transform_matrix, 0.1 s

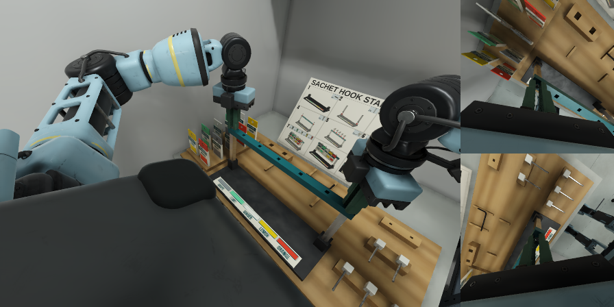R 445 74 1074, 0 0 -100, -75 -67 0, 9. L 445 444 1075, 0 0 -100, 36 -93 0, 9. Base. Head 51 41. Camera 130 66 1389, 47 58 -66, 78 -63 0
right matrix: 0.666 -0.746 0.004 0.445 -0.746 -0.666 -0.002 0.074 0.004 -0.002 -1.000 1.074; gripper: 0.009
left matrix: 0.931 0.365 0.001 0.445 0.365 -0.931 0.001 0.444 0.001 0.000 -1.000 1.075; gripper: 0.009
base: 0.000 0.000 0.000
head: 0.895 0.724

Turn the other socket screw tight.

right matrix: 0.272 -0.962 0.002 0.446 -0.962 -0.272 -0.003 0.074 0.004 -0.002 -1.000 1.074; gripper: 0.000
left matrix: 0.997 -0.080 0.001 0.445 -0.080 -0.997 0.000 0.444 0.001 0.000 -1.000 1.075; gripper: 0.000
head: 0.894 0.724
